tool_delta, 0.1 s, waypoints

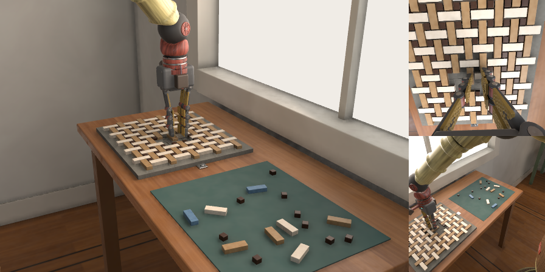R -78 430 1121, 0 100 0, 88 0 48, 20. Camera 469, 0 38 93, 100 0 0

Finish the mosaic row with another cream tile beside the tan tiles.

R491495480500500499504
